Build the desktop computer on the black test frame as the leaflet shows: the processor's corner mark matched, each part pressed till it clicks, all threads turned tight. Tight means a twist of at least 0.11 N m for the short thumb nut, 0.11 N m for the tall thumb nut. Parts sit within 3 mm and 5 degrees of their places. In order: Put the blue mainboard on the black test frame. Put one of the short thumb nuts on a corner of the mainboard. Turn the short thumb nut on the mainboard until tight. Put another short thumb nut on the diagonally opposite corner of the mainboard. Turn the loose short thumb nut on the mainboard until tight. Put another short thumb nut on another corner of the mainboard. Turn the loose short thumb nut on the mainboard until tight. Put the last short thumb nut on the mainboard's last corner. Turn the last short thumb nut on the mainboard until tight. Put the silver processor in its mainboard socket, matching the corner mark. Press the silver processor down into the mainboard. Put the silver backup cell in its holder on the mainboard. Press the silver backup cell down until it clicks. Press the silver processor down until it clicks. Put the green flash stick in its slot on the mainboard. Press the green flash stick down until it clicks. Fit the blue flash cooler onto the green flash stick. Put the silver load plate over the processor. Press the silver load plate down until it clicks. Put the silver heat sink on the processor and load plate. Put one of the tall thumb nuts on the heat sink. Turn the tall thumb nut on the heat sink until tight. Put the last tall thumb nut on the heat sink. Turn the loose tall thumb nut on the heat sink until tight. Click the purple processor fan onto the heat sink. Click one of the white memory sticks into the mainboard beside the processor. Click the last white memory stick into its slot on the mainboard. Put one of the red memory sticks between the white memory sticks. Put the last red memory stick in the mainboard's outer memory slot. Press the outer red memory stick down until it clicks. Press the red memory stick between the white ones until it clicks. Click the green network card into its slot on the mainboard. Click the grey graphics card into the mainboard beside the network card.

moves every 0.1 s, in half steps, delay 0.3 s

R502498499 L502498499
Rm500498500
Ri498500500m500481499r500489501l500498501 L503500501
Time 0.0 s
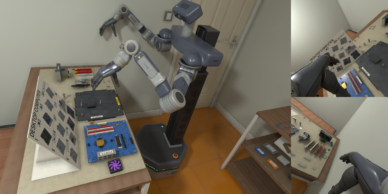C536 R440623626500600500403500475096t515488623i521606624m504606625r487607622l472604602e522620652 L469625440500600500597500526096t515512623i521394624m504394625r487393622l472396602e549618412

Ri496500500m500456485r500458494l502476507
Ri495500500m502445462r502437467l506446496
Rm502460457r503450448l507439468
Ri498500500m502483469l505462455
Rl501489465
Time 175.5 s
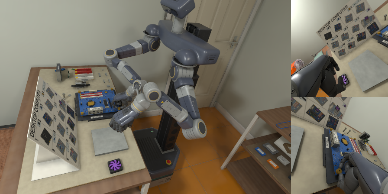C536 R484688472500600501403500526006t509533606i519562609m507545562r490543556l478542551e462625523 L494653395500600500594500535009t518471607i517436608m506456574r490460566l478461559e581648402

Rt505500500m500500506r500499503l500499503
Rt504501500m500500505r501497504l500501504
Rr500498504
Rr500499503
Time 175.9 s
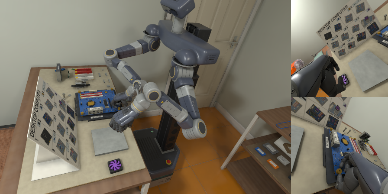C536 R484689472500600501403500526009t514529606i518564608m507543569r490543560l478540554e462625523 L494653395500600500594500535009t518471607i517436608m506456574r490460566l478461559e581648402

Rr500500502l500500501
R501494502m499500501r500500502
R501482502e495480496
R501474502m500500501l501500501e492470495
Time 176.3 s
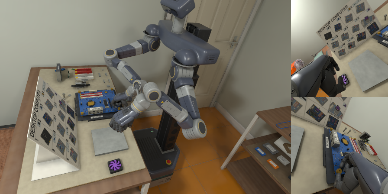C536 R484689471500600500403500526009t517530606i518564608m507543573r490540565l478540558e462625523 L494653395500600500594500535009t518471607i517436608m506456574r490460566l478461559e581648402

R501472502e494470494
R502480503l501499501e495476496
R502490503
hold
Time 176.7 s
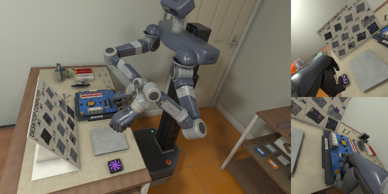C536 R484684471500600500403500526008t517530606i518564608m506543574r490540566l479540559e461620522 L494653395500600500594500535009t518471607i517436608m506456574r490460566l478461559e581648402

hold
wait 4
R490500515498498501500t500491500i499508500e492484510
R478498534498496501500t498487501i498514500e480468526
R462498560500494500500t498488501e465466558
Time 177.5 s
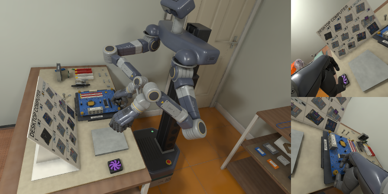C536 R484683472500600500403500526008t517530606i518564608m506543574r490540566l479539559e461618522 L494653395500600500594500535009t518471607i517436608m506456574r490460566l478461559e581648402

R447498583502490499500e457472591
R437498596500488500500e458470616
R431498602500488500500e465462633
R432498604500488500500e480456638
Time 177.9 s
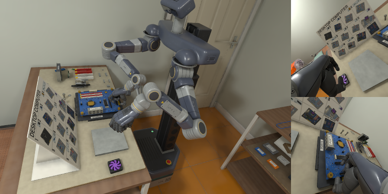C536 R478683481500600500402500522028t516518607i516577608m506543574r490540566l479539559e454612534 L494653395500600500594500535009t518471607i517436608m506456574r490460566l478461559e581648402

R438498595500488500500e496468638
R463498559e504488588
R489498521
hold
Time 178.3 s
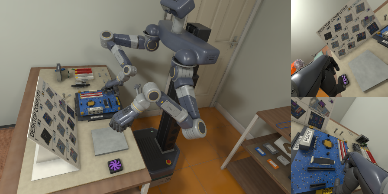C536 R463682503500600500401500512029t515516607i516578608m506543574r490540566l479539559e450604564 L494653395500600500594500535009t518471607i517436608m506456574r490460566l478461559e581648402

hold
hold
hold
hold
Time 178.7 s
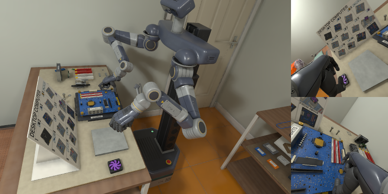C536 R460682508500600500401500510029t515516607i516578608m506543575r490540566l479539559e451604568 L494653395500600500594500535009t518471607i517436608m506456574r490460566l478461559e581648402

Re501516509
Re506550525
Re512576535
R499500503e518582534
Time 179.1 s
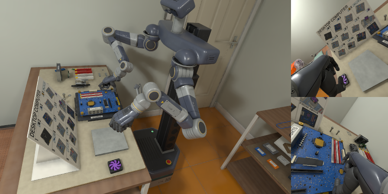C536 R460682508500600500401500511029t515516607i516578608m506543575r490540566l479539559e451605569 L494653395500600500594500535009t518471607i517436608m506456574r490460566l478461559e581648402

Re523580531
Re528578523
Re531578521
Re537578515
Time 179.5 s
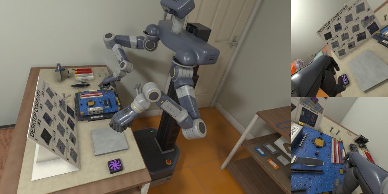C536 R460682508500600500401500511029t515516607i516578608m506543575r490540566l479539559e455622575 L494653395500600500594500535009t518471607i517436608m506456574r490460566l478461559e581648402

Re540574513
Re544570506
Re547568504
Re542556500
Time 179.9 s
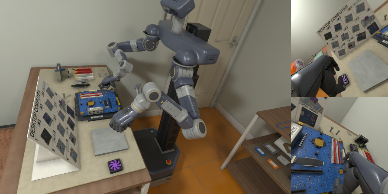C536 R460682508500600500401500511029t515516607i516578608m506543575r490540566l479539559e463639579 L494653395500600500594500535009t518471607i517436608m506456574r490460566l478461559e581648402

hold
hold
R471498545500494500500
R441498589500488500500
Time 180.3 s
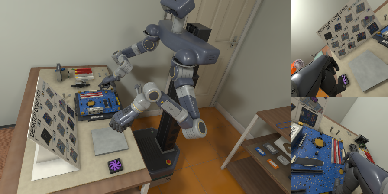C536 R460682508500600500401500511029t515516607i516578608m506543575r490540566l479539559e471650579 L494653395500600500594500535009t518471607i517436608m506456574r490460566l478461559e581648402

R431498607500486500500e553450639
R433498606498488501500e563444623
R434498603498488501500e571444607
R433498601500488500500e572446589
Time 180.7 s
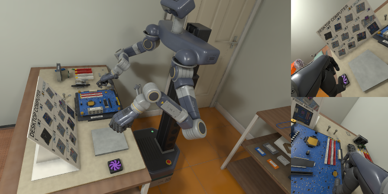C536 R451682520500600500400500505029t515516607i516578608m506543575r490540566l479539559e478643600 L494653395500600500594500535009t518471607i517436608m506456574r490460566l478461559e581648402

R431498602500488500500e568448571
R431496602500488500500e558450554
R431496602500488500500e549452543
R431498602499488503500e537452531
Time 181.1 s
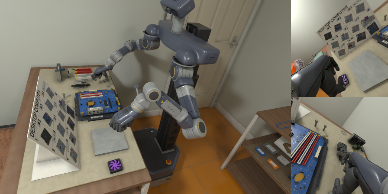C536 R437682543500600500400500495029t515516607i516578608m506543575r490540566l479539559e494631620 L494653395500600500594500535009t518471607i517436608m506456574r490460566l478461559e581648402

R433498601499486503500
R434498600500486500500
R433496601500488500500
R433496601501488502500
